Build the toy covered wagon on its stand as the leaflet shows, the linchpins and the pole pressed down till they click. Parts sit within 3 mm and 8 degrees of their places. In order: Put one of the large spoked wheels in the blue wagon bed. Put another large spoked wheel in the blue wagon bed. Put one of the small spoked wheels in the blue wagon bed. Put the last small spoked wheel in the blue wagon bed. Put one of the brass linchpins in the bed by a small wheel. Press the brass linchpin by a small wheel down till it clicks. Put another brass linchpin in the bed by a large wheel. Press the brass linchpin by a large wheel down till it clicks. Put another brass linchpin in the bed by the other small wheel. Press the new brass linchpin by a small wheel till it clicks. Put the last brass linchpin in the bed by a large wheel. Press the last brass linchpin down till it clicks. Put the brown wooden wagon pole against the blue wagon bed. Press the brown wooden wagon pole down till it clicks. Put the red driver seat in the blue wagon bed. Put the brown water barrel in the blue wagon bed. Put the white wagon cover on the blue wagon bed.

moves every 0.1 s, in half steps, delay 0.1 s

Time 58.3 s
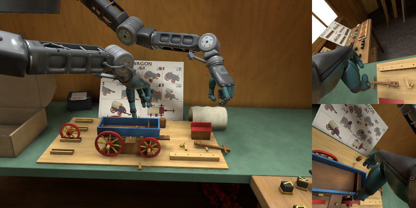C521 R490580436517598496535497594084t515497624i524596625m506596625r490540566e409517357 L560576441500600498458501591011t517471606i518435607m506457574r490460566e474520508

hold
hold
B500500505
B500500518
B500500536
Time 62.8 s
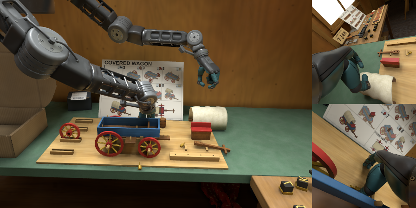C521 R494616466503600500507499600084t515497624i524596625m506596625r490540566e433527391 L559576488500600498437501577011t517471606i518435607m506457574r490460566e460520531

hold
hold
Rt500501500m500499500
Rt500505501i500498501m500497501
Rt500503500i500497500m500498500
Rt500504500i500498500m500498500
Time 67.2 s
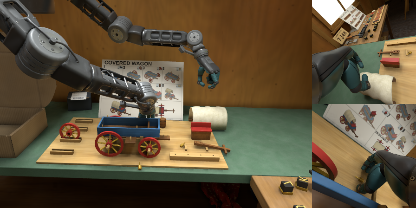C521 R494617466503600500507499600045t515518624i523578625m506577625r490540566e433527392 L559576488500600498437501577011t517471606i518435607m506457574r490460566e460520531

Ri500499500m500499500
Rt500506500i500497500m500497500r500500499
Rt500501500i500499500m501500500r500500499
Rt500505499i500497500m500497500
Rt500501500i500496500m500496500r500500501
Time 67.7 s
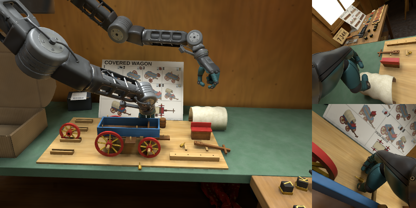C521 R494617466503600500507499600038t515522624i523575625m506575625r490540565e433527392 L559576488500600498437501577011t517471606i518435607m506457574r490460566e460520531

R500500503i500496500
Rt500503500i500499500m500499500r500500501
Rt500499500i500499500m500499500
Rt500503500i500499500m500498500r500500499
Rt499501500i500496500m500497500r500500499
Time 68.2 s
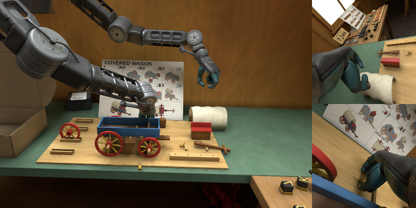C521 R494617466503600500507499600032t515524624i523572625m506571625r490540566e433527392 L559576488500600498437501577011t517471606i518435607m506457574r490460566e460520531

Rt500503500i500499500m500499500
Rt499500500i500498500m500499500r500500501
Rt500503500m500499500r500500501
Ri500496500m500496500
Rt500501500i500499500m500499500
Rt500506499i500497500m500497500r500500498
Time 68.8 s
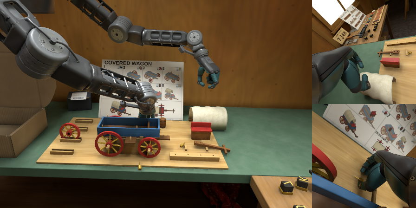C521 R494617466503600500507499600025t515528624i523568625m506567625r490540566e433527392 L559576488500600498437501577011t517471606i518435607m506457574r490460566e460520531

Rt501510498i500496499m500496499r500500497
Rt501511497i500495499m500495498
Rt500500501i500497500m500497500r500500501
Rt499498502i500498501m500497501
Ri500498501
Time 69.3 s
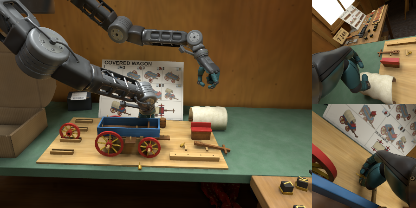C521 R494617466503600500507499600012t516535623i523563625m506562624r490540565e433527392 L559576488500600498437501577011t517471606i518435607m506457574r490460566e460520531

Rt500502501i500496501m500496501r500500501
Rt500504500i500495500m500496500
Rt500505500i500494500m500495500
Rt500505500i500493500m500495500
Rt500502499i500498499m500499499
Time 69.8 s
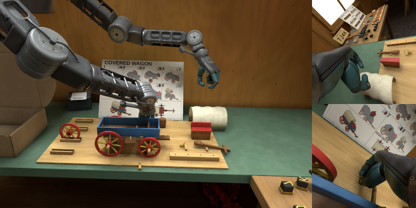C521 R494617467503600500507499600007t515535625i524558626m506558626r490540566e433527392 L559576488500600498437501577011t517471606i518435607m506457574r490460566e460520531

R499502498t501507497i499497498m500498498r500500499
Rt501512496i499496498m500497498r500500497
Rt502513496i499495498m500496498
Ri499494498r500500497
Rm500495498r500500497
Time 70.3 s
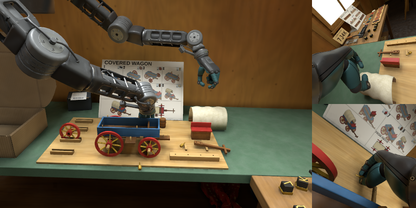C521 R494617466504600500507499600005t515537624i524558626m506557625r490540563e433527392 L560576488500600498437501577011t517471606i518435607m506457574r490460566e460520531

hold
Rr500500497
hold
Rr500501497
R498502501
hold
Rr500501498
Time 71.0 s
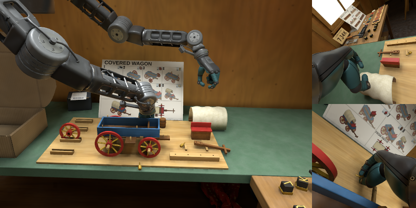C521 R494617466504600500507499600005t515537624i524557626m506557625r490541557e433527392 L560576488500600498437501577011t517471606i518435607m506457574r490460566e460520531

hold
hold
R496500511500508500500
R493498522500516500500
R491498529500522500500e499500496
R494496527500526500500e500498494
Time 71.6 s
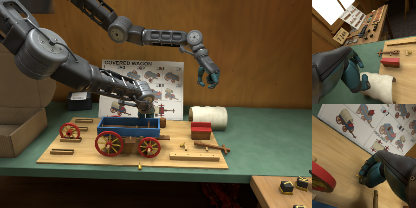C521 R492617470503600500516500599005t515537624i524557626m507557625r490542556e432528392 L559576488500600498437501577011t517471606i518435607m506457574r490460566e460520531

R494496521500528500500e498500491
R492498518502528499500
R489498515502530499500
R488498513500532500500
R488498513500534500500
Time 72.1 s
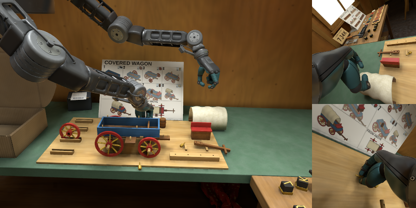C521 R491616474503600498542501591005t515537624i524557626m507557625r490542556e430529390 L559576488500600498437501577011t517471606i518435607m506457574r490460566e460520531

R486500512501534502500
R488498511500534500500
R489498509500536500500e465524509
R488498511500538500500e462526512
R488500508500538500500e459526517
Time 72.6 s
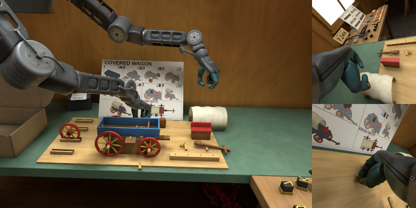C521 R487616477501600497568501573005t515537624i524557626m507557625r490542556e421536391 L560576488500600498437501577011t517471606i518435607m506457574r490460566e460520531

R487500506499538498500e456526523
R488498508499540498500e459524526
R488498508500540500500e461522529
R487498506500540500500t503511496i498493497r500501500e464518532
R485498508499538498500
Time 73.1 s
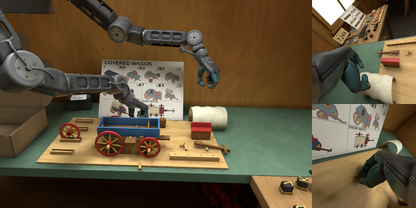C521 R484616478499600497590502545005t515537624i524557625m507557625r490542556e411542398 L559576488500600498437501577011t517471606i518435607m506457574r490460566e460520531

R485500508499538498500
R488500508500540500500e479506534
R488500505500540500500e498498525
R491500505499540498500e514494519
R491500505499538498500e523490517
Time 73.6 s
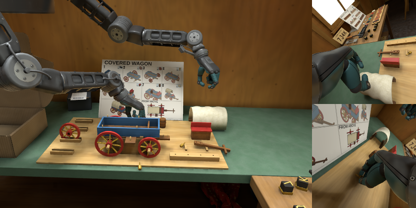C521 R481616479498600496599502510005t516537624i523557625m506556625r490543556e408543405 L559576488500600498437501577011t517471606i518435607m506457574r490460566e460520531

R490502504498538501500e526488520
R493500501498538501500e527486522
R494502500500538500500e522486526
R494502500500536500500e518488527
R494502500500530500500
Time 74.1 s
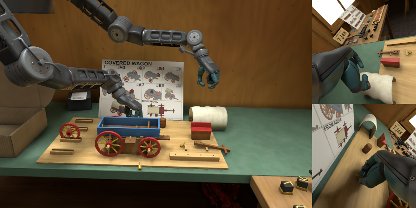C521 R478617480497600496597502476005t516537624i523557625m506556625r490543556e413539411 L559576488500600498437501577011t517471606i518435607m506457574r490460566e460520531

R497502500500522500500e510492518
hold
hold
R500500500498500501500
hold
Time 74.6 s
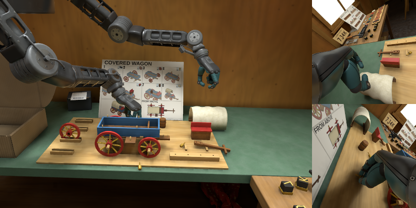C521 R478617480496600496594502467005t516537624i523557625m506556625r490543556e415538414 L559576488500600498437501577011t517471606i518435607m506457574r490460566e460520531

hold
hold
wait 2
R502498499
hold
Rt502511496i499494498
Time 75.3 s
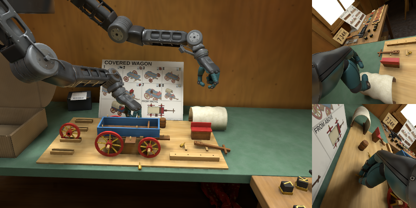C521 R478617480496600496594503467005t516537624i523557625m506556625r490543556e415538413 L559576488500600498437501577011t517471606i518435607m506457574r490460566e460520531

hold
hold
R501506502
R500510500e508496501
hold
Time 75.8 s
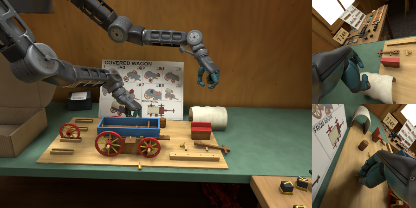C521 R478618480496600496594503467005t516537624i524558625m506556625r490543556e415538414 L559576488500600498437501577011t517471606i518435607m506457574r490460566e460520531

R502502499
hold
hold
Rt501508498i499495499m500497499
Rt500503499i500498499m500499499
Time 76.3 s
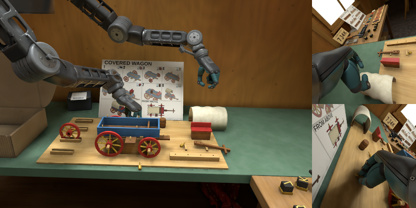C521 R478618480496600496594502467005t516537624i524558625m507556625r490543556e416538414 L559576488500600498437501577011t517471606i518435607m506457574r490460566e460520531

Rt500499500i500501500m500501500
Rt500497500i500503500m500503500
Rt500495500i500505500m500505500
Rt500492500i500507500m500509500r500498504
Rt500494500i500507500r500497506
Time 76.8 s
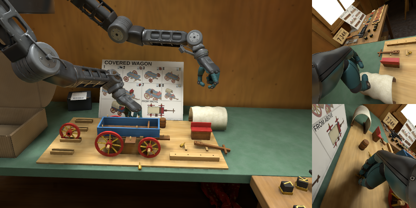C521 R478618480496600496594503467015t515532624i524562625m507562625r490543557e416538414 L559576488500600498437501577011t517471606i518435607m506457574r490460566e460520531

Ri500506500m500504501r500497507
R500496500r500499506
R499478498e511496482
R495462497500496500500t500497500i500502500m500502500e521494466
R482462489500484500500i500501500r500500501e515498447
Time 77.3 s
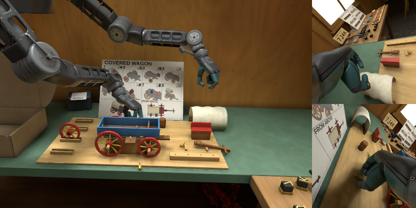C521 R478614480496600496595502468024t515528624i524568625m507566626r490540565e418537410 L559576488500600498437501577011t517471606i518435607m506457574r490460566e460520531

R469474482497470500500r500500501e503504434
R456482477496464501500m500501500e496506429
R453484477496462501500e496502429
R455484476496460501500e499498429
R455486476494460500500e500494431
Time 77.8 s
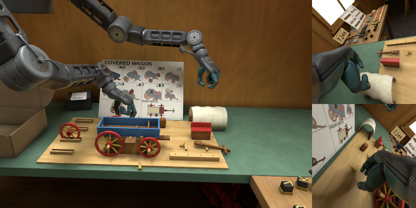C521 R468608474498600492600502498028t515526624i524569625m507568626r490540566e418538393 L560576488500600498437501577011t517471606i518435607m506457574r490460566e460520531

R453486474494460500500e500490433
R455484476496460501500e500486436
R455484476497460500500e501482438
R455486476496462498500
R453486474496462498500
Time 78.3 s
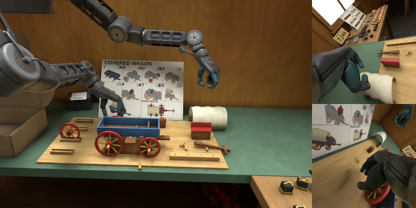C521 R456604467503599489594501534028t515526624i524569625m507568626r490540566e418534376 L560576488500600498437501577011t517471606i518435607m506457574r490460566e460520531

R453484474496460498500
R453484474496460498500
R455484476496460498500
R455486476497462497500e507468451
R453484474497462497500
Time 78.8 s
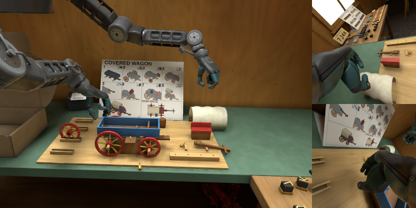C521 R444600461510599488576500565028t515526624i524569625m507568626r490540566e419527363 L559576488500600498437501577011t517471606i518435607m506457574r490460566e460520531

R453484474497460497500
R453484474497460497500
R455486473497460497500
R455484473499460496500
R453484474499462496500
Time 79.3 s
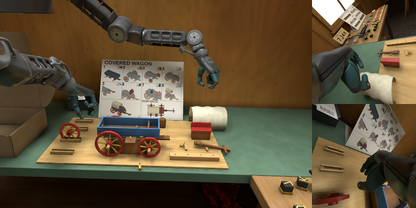C521 R433595454518598491548499588028t515526624i524569625m507568626r490540566e418519351 L560576488500600498437501577011t517471606i518435607m506457574r490460566e460520531

R453484474499462496500e505460466
R453486474499460496500
R455484473499460496500
R455488473500462497500
R459494475499466498500
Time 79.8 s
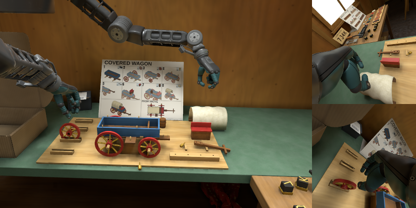C521 R421591448525597498515498599028t515526624i524569625m507568626r490540566e419509342 L559576488500600498437501577011t517471606i518435607m506457574r490460566e460520530

R471514483499474498500
R485528492499486498500
R493524498
hold
R500502500
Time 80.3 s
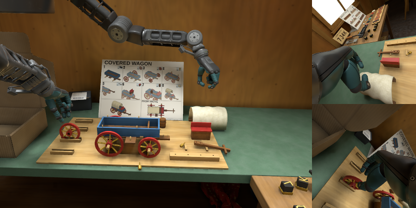C521 R417595446526597500503499600028t515526624i524569625m507568626r490540566e419508342 L559576488500600498437501577011t517471606i518435607m506457574r490460566e460520531

hold
R501502502
R506514500
R510528502497498500500
R507534502496498498500
R504528502
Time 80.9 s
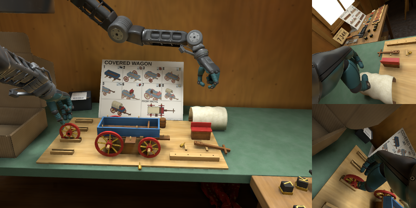C521 R418599446526597499502500600028t515526624i524569625m507568626r490540566e420510344 L559576488500600498437501577011t517471606i518435607m506457574r490460566e460520531

R499518498
hold
hold
Rt500504500i500496500m500494500
hold
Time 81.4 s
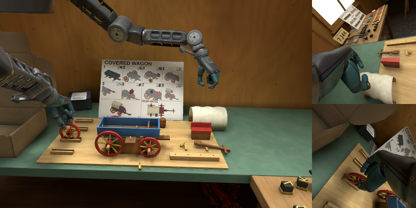C521 R418602446527596499502501600027t515526624i524568625m507567626r490540566e419511344 L560576488500600498437501577011t517471606i518435607m506457574r490460566e460520531

Rt500504500i500496500
Rt500504500i500495500m500494499
Rm500494500
Rt500503500i500495500
Rt500503500i500495500m500495500
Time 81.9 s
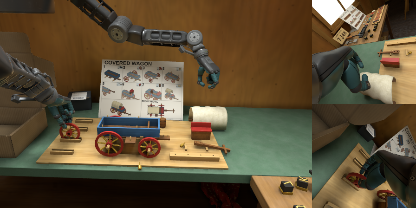C521 R418602446527596499502501600012t516532624i524561625m507557625r490540566e419511344 L559576488500600498437501577011t517471606i518435607m506457574r490460566e460520531

Rt499504500i500495500m500494500
Ri500495500
Rt500499500i500495500m500499500
Ri500495500
Rt500503500i500499500m499497499
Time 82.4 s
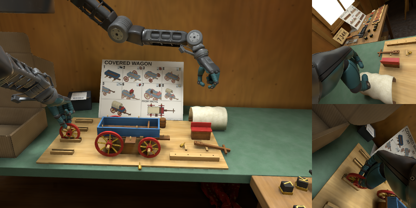C521 R418602446527596499502501600007t515532625i524554626m507554626r490540566e419511344 L559576488500600498437501577011t517471606i518435607m506457574r490460566e460520530

Rt501511497i499497498m499494497r500500499
Rt501519494i498495497m499491496r500500497
Rt502522492i498492496m499489494
Rt502520493r500500497
Rr500500497
Ri498492497
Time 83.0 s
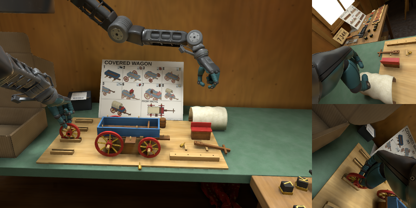C521 R418602446527596499502501600003t515535624i524553625m506553625r490540563e419511344 L559576488500600498437501577011t517471606i518435607m506457574r490460566e460520531

Rr500500497
R500496500
R500482500r500501497e510490496
R505464503e516482497
R520456520e531480508
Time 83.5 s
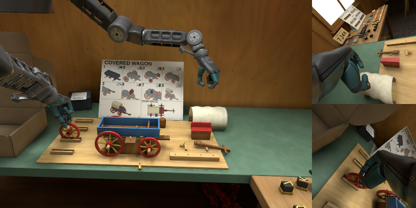C521 R418600446527596499502500600003t515535624i524554625m506553625r490541558e420509344 L559576488500600498437501577011t517471606i518435607m506457574r490460566e460520531

R540454539t501519493r500501498e549480526
R559454558e565480544
R571454566e572476554
R582462563500502500500r500501499e570472558
R590470557e566464557
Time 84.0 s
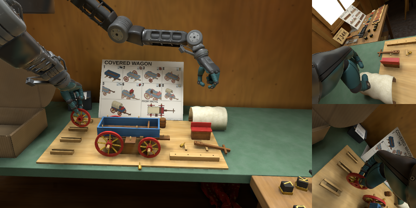C521 R431588458526596499502501600003t515535624i524554625m506553625r490542556e436503355 L559576488500600498437501577011t517471606i518435607m506457574r490460566e460520531

R599482546
R604492537
R607498528
R607500525
R609502521
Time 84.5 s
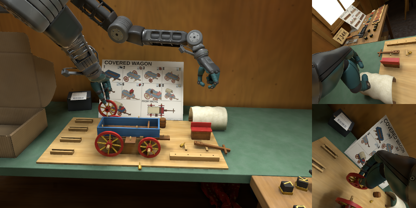C521 R457585469526597499503500600003t515535624i524554625m506553625r490543556e449493368 L559576488500600498437501577011t517471606i518435607m506457574r490460566e460520531

R608506514500498500500
R608514501
R607520489
R604524476
R597526471
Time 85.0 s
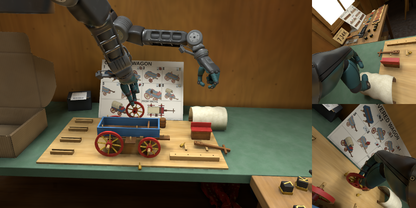C521 R485588470526597500502500600003t515535624i524554625m506553625r490543556e457480383 L559576488500600498437501577011t517471606i518435607m506457574r490460566e460520531

R568536475499500498500
R536546484496500498500
R511552488494500500500
R502544490494500500500
R499526496t500519493
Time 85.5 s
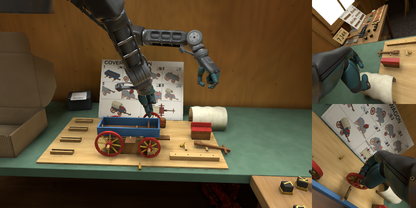C521 R498599465527596497502502600003t515535624i524554625m506553625r490543556e459481395 L559576488500600498437501577011t517471606i518435607m506457574r490460566e460520531

hold
R500500500
hold
hold
hold
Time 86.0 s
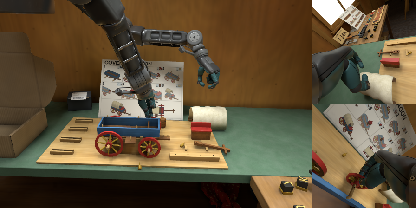C521 R497601465527596496502503600003t515535624i524554625m506553625r490543556e458482396 L559576488500600498437501577011t517471606i518435607m506457574r490460566e460520531

R497500503498498501500
R495500504498496501500e502498511
R495500504500494500500
R496500501500494500500
hold
